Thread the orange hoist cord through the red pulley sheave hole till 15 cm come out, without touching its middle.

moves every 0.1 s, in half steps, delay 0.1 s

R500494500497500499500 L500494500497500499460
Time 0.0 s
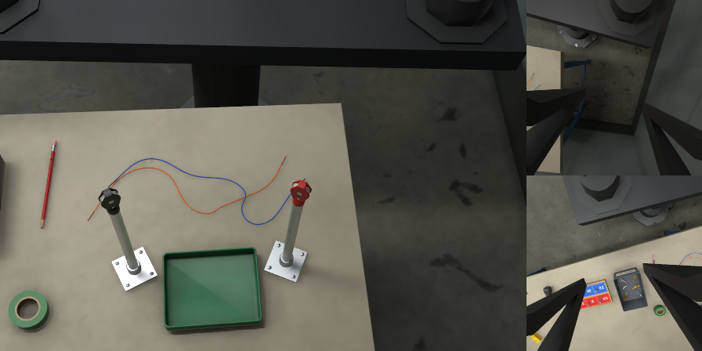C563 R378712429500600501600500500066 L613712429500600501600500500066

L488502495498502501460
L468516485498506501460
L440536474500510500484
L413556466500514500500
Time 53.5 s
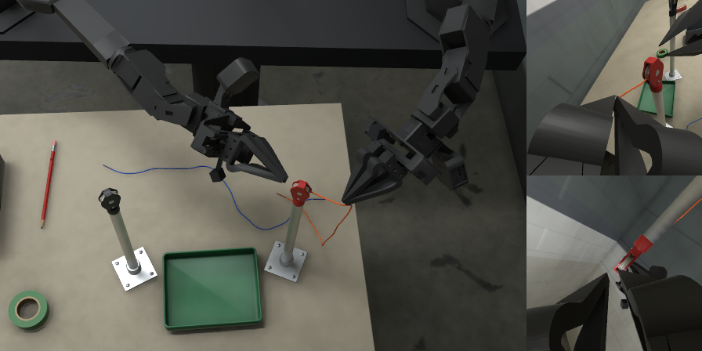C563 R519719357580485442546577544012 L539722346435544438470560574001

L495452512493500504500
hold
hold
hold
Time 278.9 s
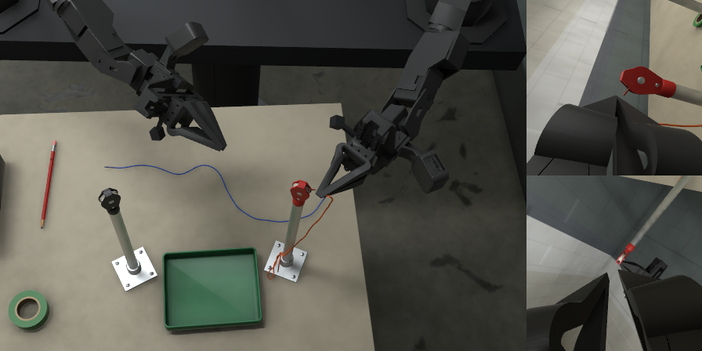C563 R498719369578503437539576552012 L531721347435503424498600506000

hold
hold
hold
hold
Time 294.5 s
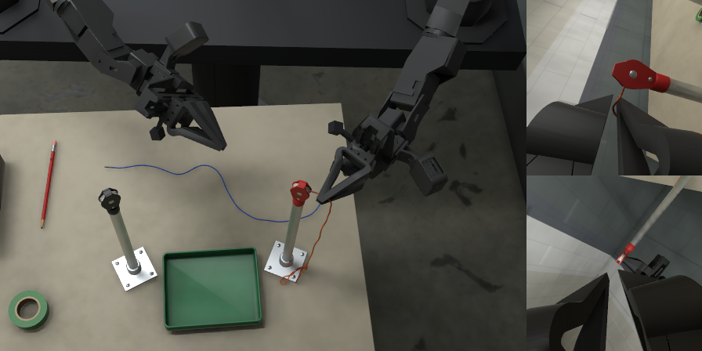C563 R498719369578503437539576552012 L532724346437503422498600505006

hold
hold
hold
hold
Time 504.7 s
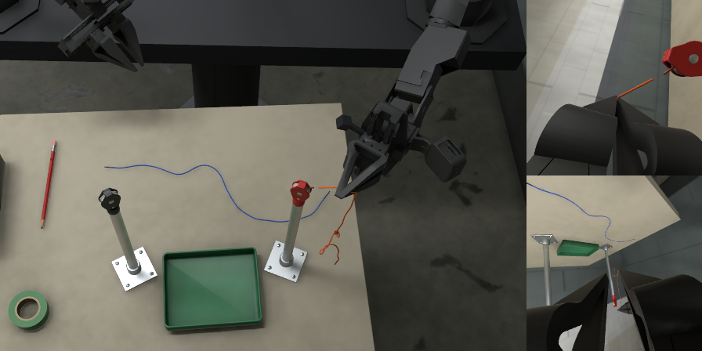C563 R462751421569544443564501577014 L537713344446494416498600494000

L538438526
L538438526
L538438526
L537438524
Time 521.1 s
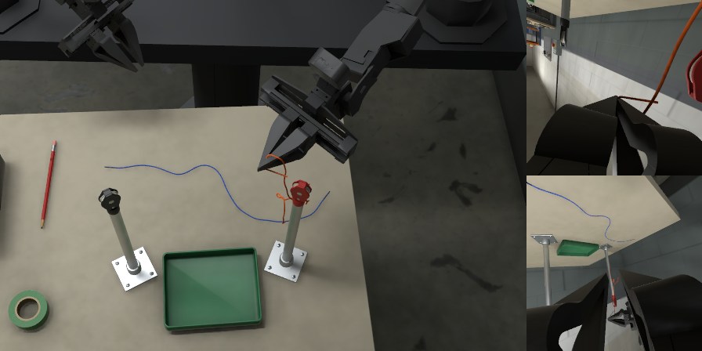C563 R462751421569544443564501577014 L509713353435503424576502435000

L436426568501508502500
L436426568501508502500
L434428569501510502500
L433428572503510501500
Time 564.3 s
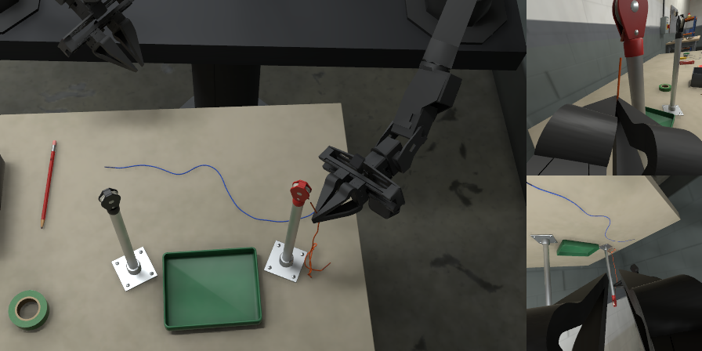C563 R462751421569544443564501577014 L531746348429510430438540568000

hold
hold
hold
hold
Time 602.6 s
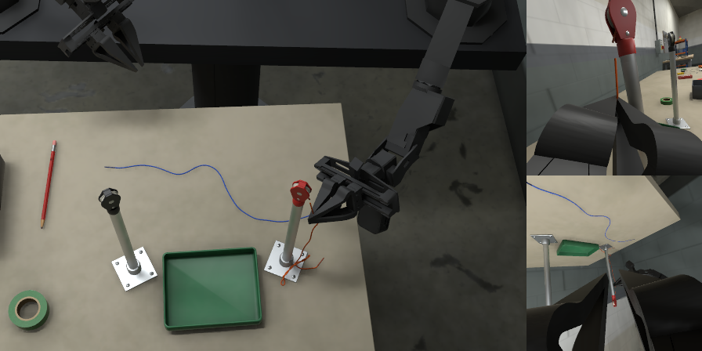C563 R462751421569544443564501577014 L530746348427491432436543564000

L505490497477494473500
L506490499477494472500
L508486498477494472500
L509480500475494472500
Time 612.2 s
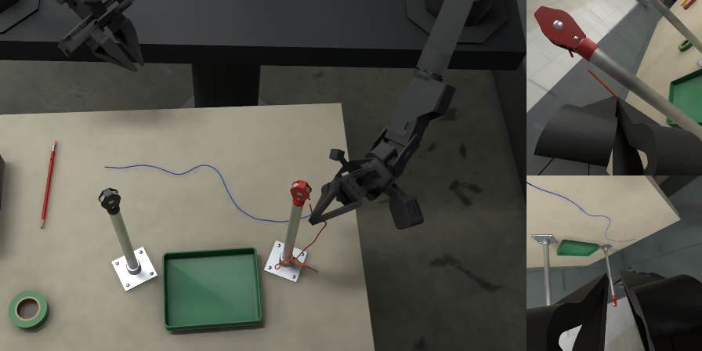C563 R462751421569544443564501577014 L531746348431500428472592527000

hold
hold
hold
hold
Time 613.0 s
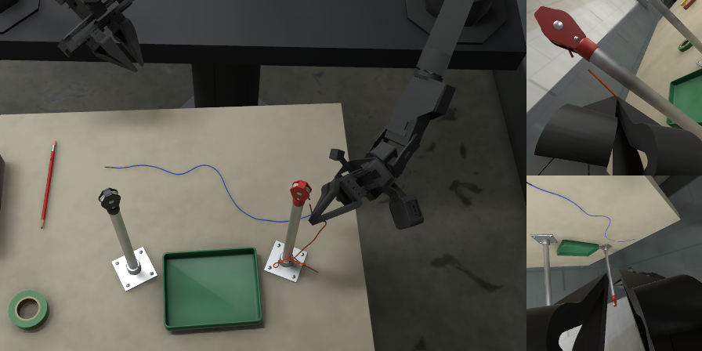C563 R462751421569544443564501577014 L531746348431500428472592527000

hold
hold
hold
hold
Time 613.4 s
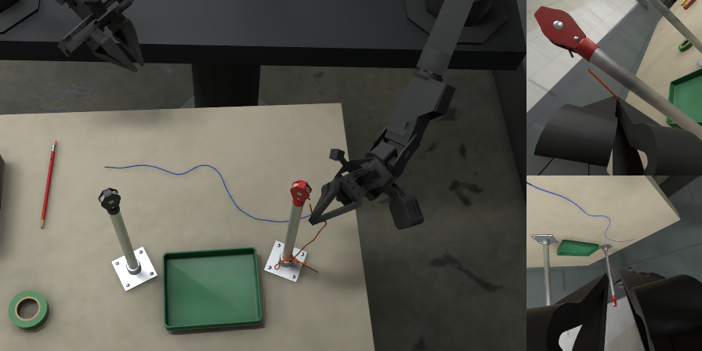C563 R462751421569544443564501577014 L531746348431500428472592527000

L510472497495498498500
L514464497492496497500
L520452494491494496500
L525442492491494496500
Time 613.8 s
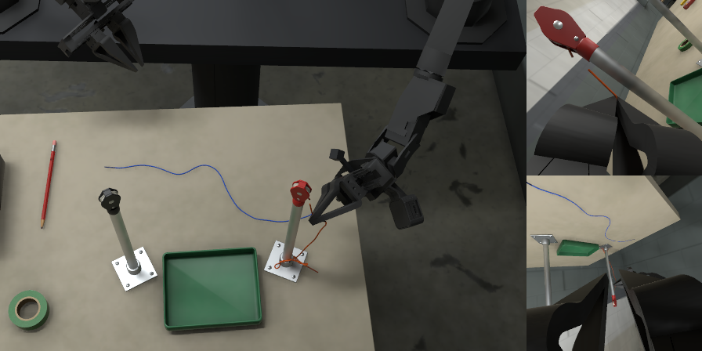C563 R462751421569544443564501577014 L531746348431500427472593526000

L529436490491492496500
L530430489491492496500
L530422489489490496500
L529418490487492496500
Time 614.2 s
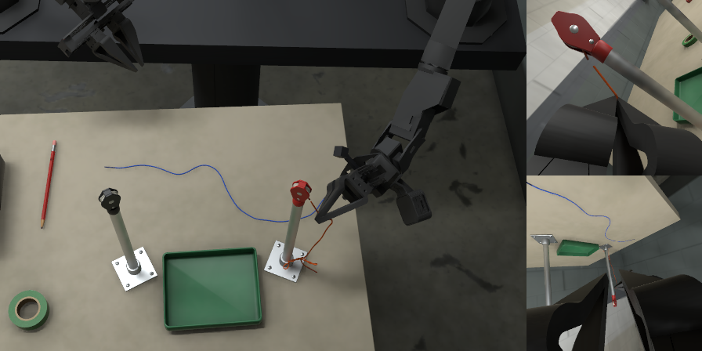C563 R462751421569544443564501577014 L534742346433502425475594524000

L527414491487492496500
L527412491486492498500
L524408490486492498500
L521404494486492498500
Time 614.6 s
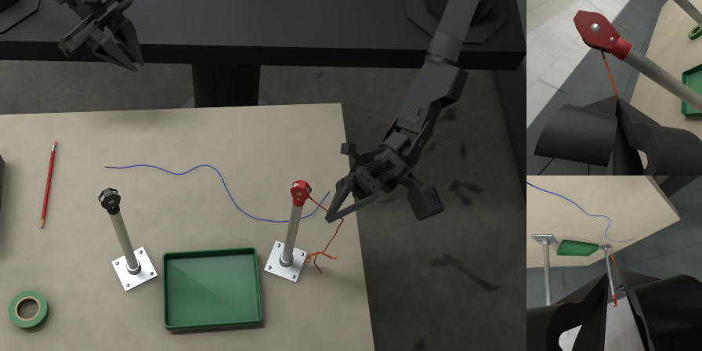C563 R462751421569544443564501577014 L537738345436503423478595522000

L521404496486492498500
L518404500486494498500
L516404501484494499500
L514402502484494499500
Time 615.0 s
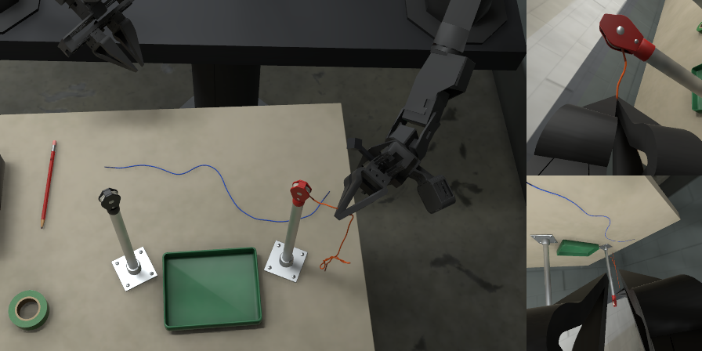C563 R462751421569544443564501577014 L539732344439503421480596520000

L513402503484494499500
L509400504486496498500
L505400509486496498500
L501402511
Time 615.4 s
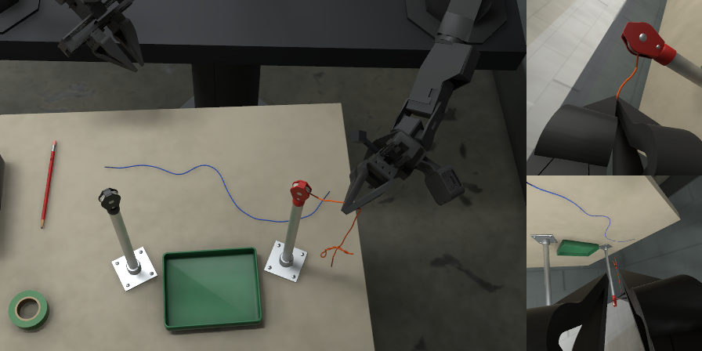C563 R462751421569544443564501577014 L541726344442503419482597517000

L497406513485498501500
L495412512485500501500
L495420512
L498426510487500502500
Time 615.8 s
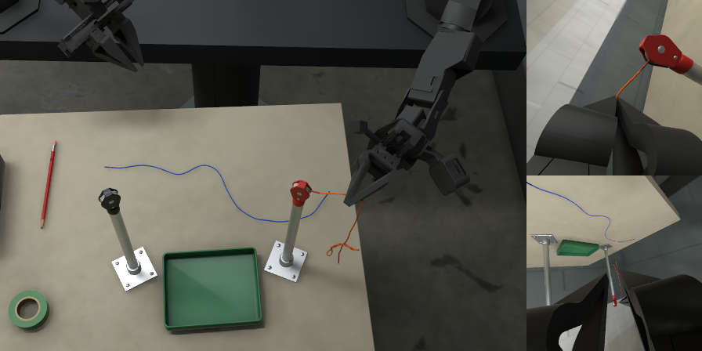C563 R462751421569544443564501577014 L540721344442502418484598514000

hold
hold
hold
hold
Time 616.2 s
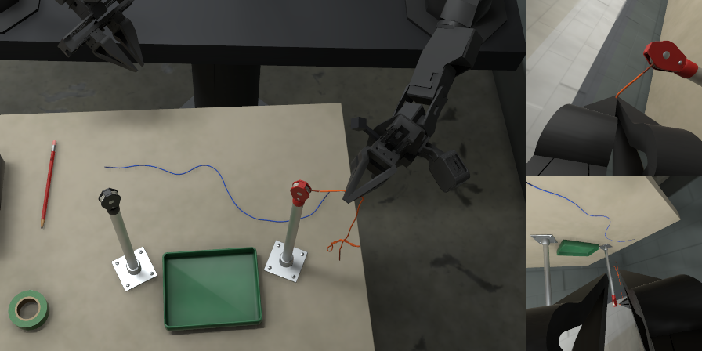C563 R462751421569544443564501577014 L540720345443502418484598514000

hold
hold
hold
hold
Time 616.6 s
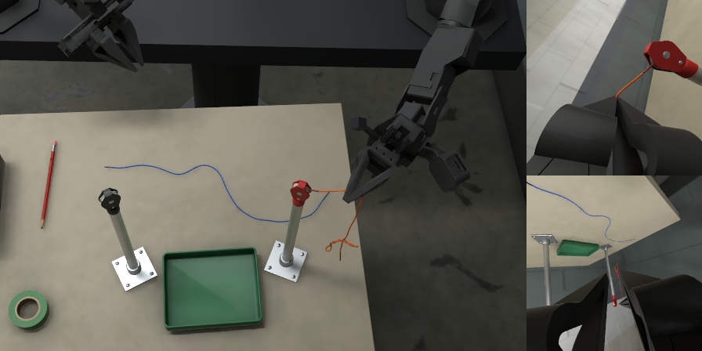C563 R462751421569544443564501577014 L540719345443502418485598514000

hold
hold
hold
hold
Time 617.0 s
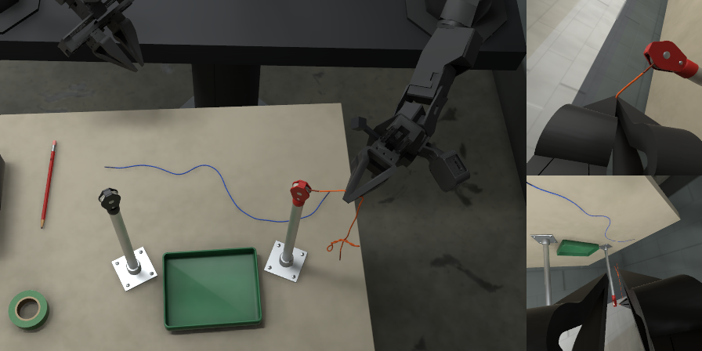C563 R462751421569544443564501577014 L540719345443502418485598514000

hold
hold
hold
L510440506489498505500
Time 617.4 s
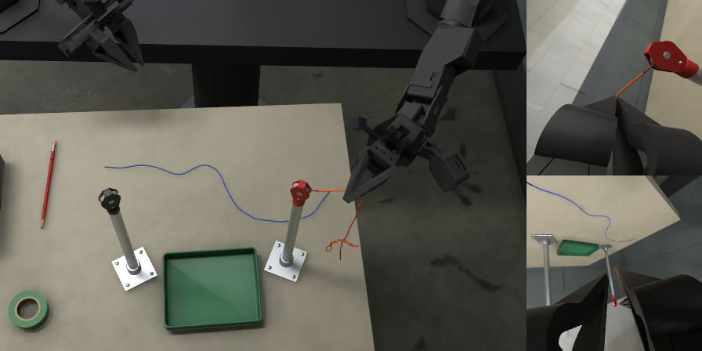C563 R462751421569544443564501577014 L540719345443502418484598514000

L519442502
L533446494488496508500
L546450485488494508500
L557456480489492510500
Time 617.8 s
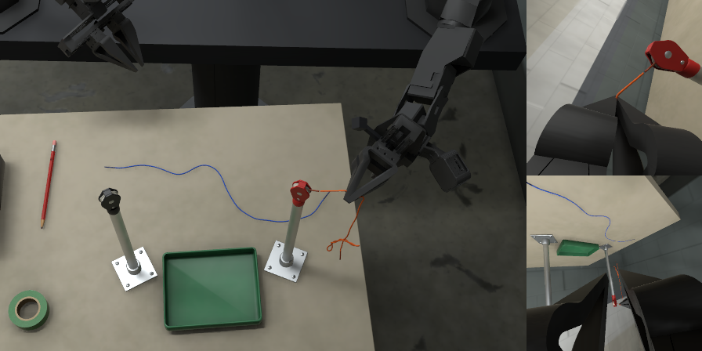C563 R462751421569544443564501577014 L541719344443501418483598513000

L562466475491490509500
L567478473493490508500
L572492470495488507500
L572510470499488507500
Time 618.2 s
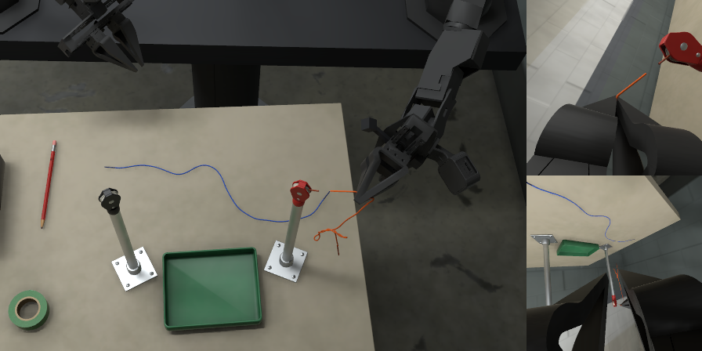C563 R462751421569544443564501577014 L544717343443497418481598510000

L569520472501488506500
L562524475504490507500
L558528477504492507500
L554530479504492507500
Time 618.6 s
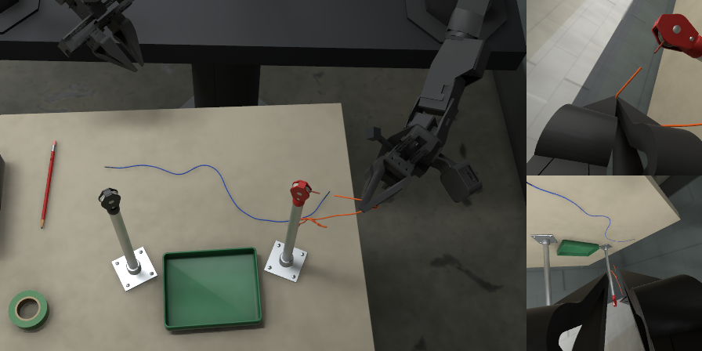C563 R462751421569544443564501577014 L545723342443498418479597513000

L551534481503492505500
L545534482505492504500
L540534482505494504500
L533536485505496506500
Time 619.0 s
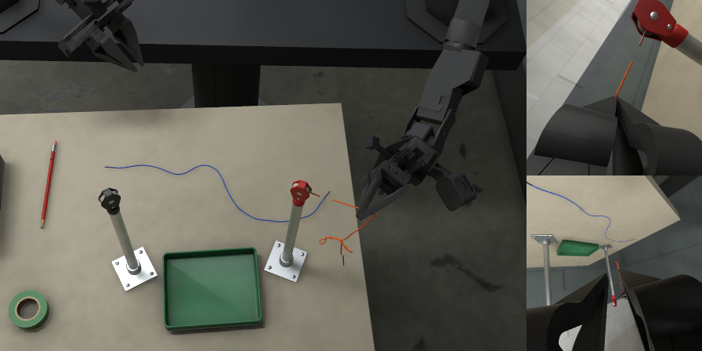C563 R462751421569544443564501577014 L545730342442500418477596516000

L528536488
L521536492503498505500
L514536493503498505500
L509534495503500505500
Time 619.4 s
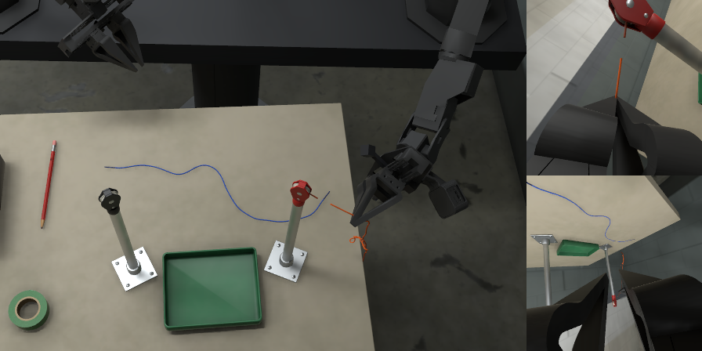C563 R462751421569544443564501577014 L544736343440501420476595519000

L505532497505500504500
L502530499503502505500
L496528500503502505500
L497526499503502505500
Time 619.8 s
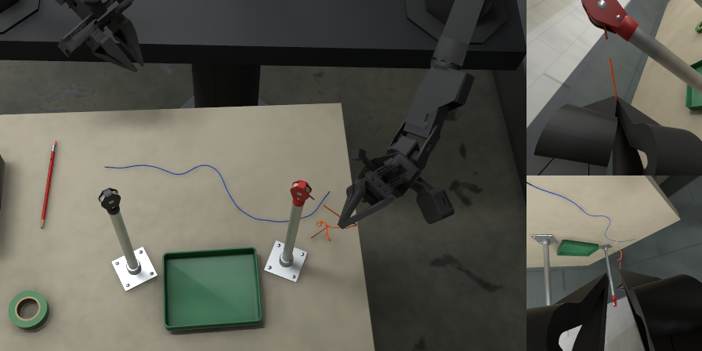C563 R462751421569544443564501577014 L540741344437501422474594522000

L499522498
L503516496502500504500
L508512494
L512508494
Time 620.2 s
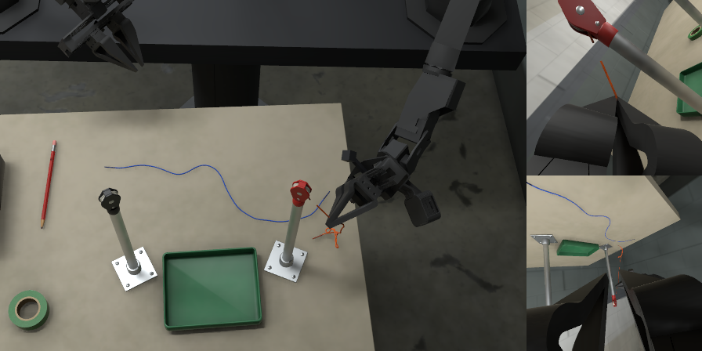C563 R462751421569544443564501577014 L536745346435500424473593523000

L516504492
hold
hold
hold
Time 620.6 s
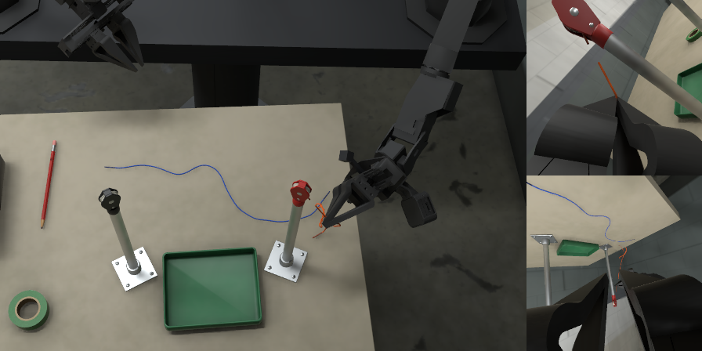C563 R462751421569544443564501577014 L536745346435500424472593524000

hold
hold
hold
hold
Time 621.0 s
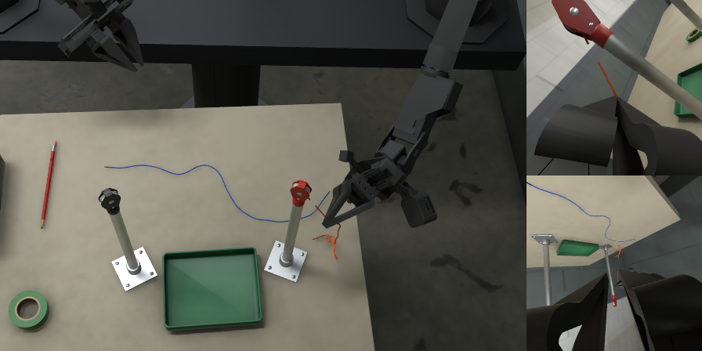C563 R462751421569544443564501577014 L536745346435500424472593524000

hold
hold
hold
hold
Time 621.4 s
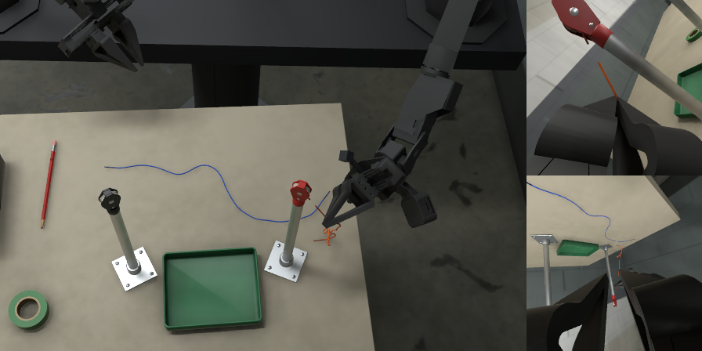C563 R462751421569544443564501577014 L536745346435500424472593524000

hold
hold
hold
hold
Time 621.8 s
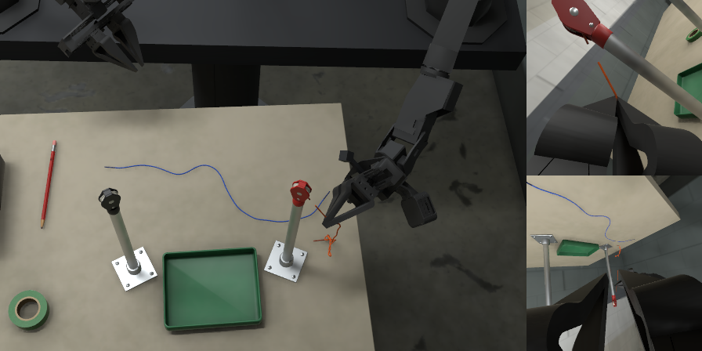C563 R462751421569544443564501577014 L536745346435500424472593524000

hold
hold
hold
hold
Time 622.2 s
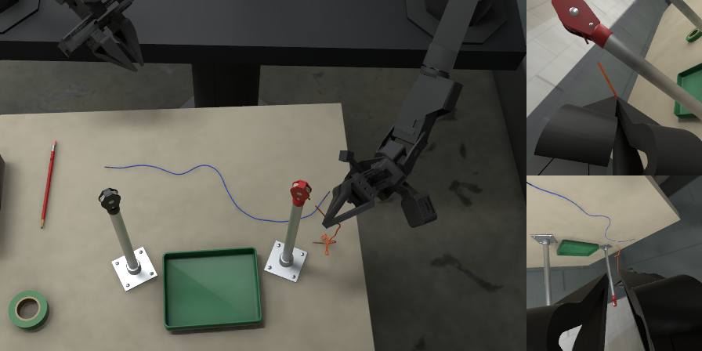C563 R462751421569544443564501577014 L536745346435500424472593524000

hold
hold
hold
hold
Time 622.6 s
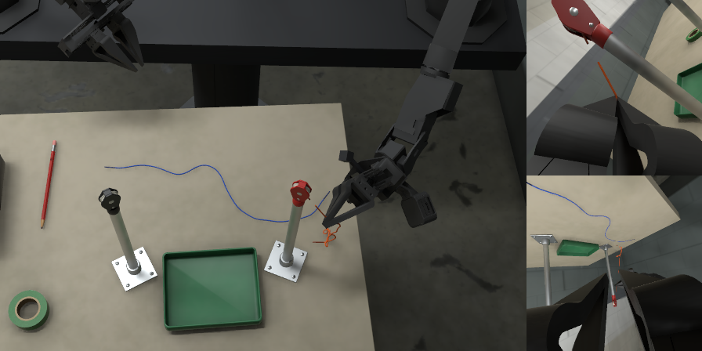C563 R462751421569544443564501577014 L536745346435500424472593524000

hold
hold
hold
hold
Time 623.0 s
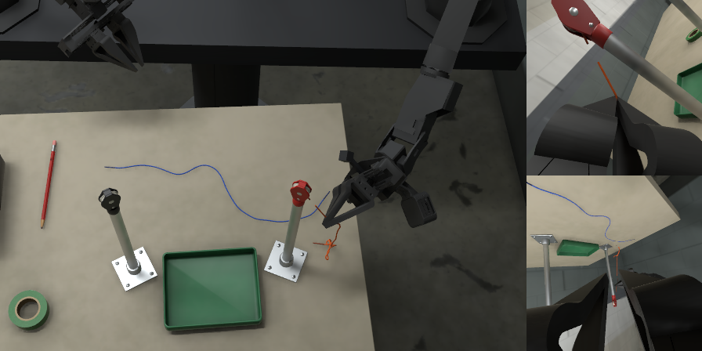C563 R462751421569544443564501577014 L536745346435500424472593524000

hold
hold
hold
hold
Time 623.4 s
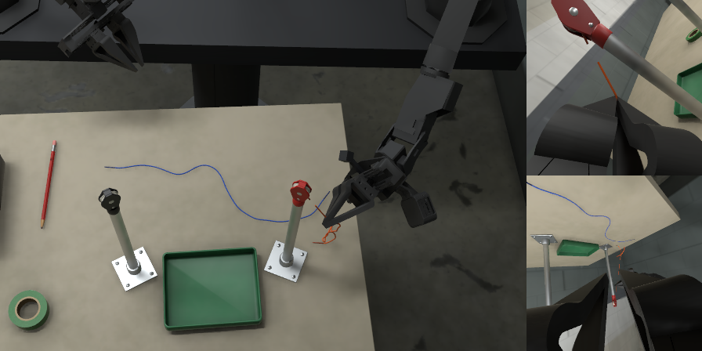C563 R462751421569544443564501577014 L536745346435500424472593524000

hold
hold
hold
hold
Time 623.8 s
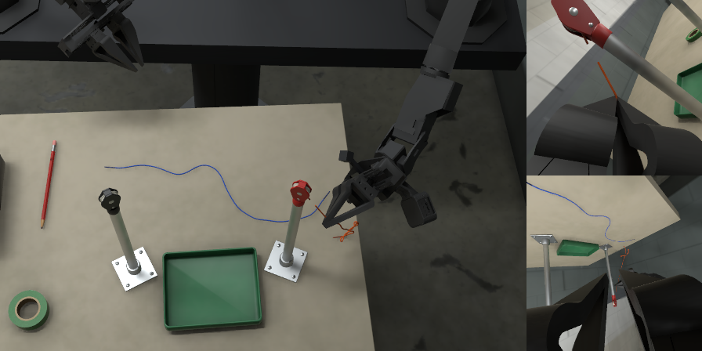C563 R462751421569544443564501577014 L536745346435500424472593524000

hold
hold
hold
hold
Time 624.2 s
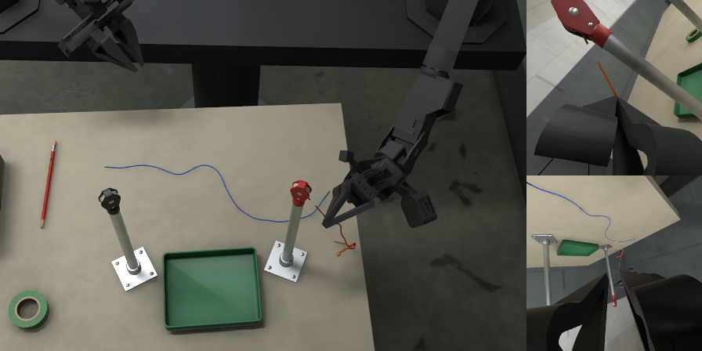C563 R462751421569544443564501577014 L536745346435500424472593524000

hold
hold
hold
hold
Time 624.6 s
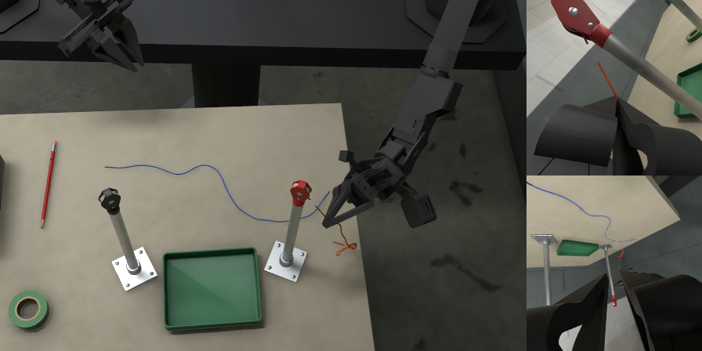C563 R462751421569544443564501577014 L536745346435500424472593524000

hold
hold
hold
hold
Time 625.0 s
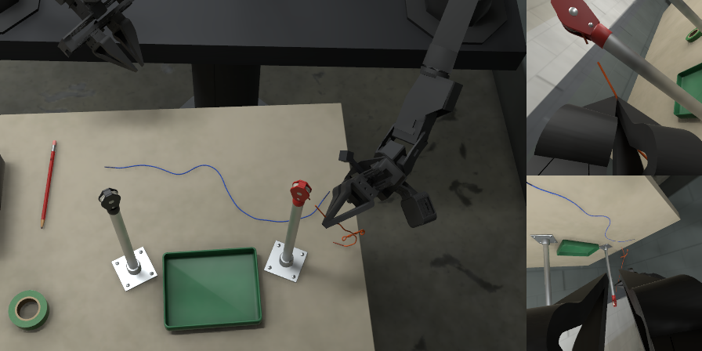C563 R462751421569544443564501577014 L536745346435500424472593524000

hold
hold
hold
hold
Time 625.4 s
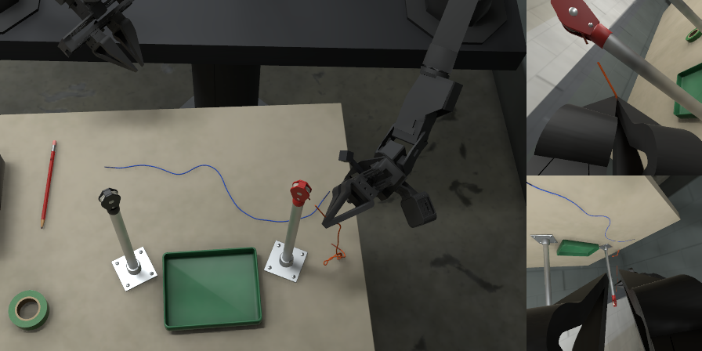C563 R462751421569544443564501577014 L536745346435500424472593524000

hold
hold
hold
hold
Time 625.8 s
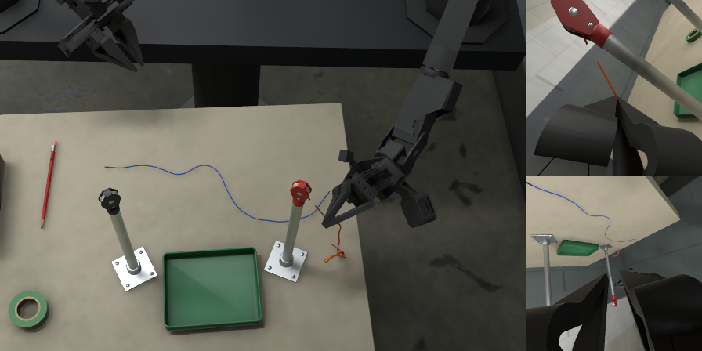C563 R462751421569544443564501577014 L536745346435500424472593524000

hold
hold
hold
hold
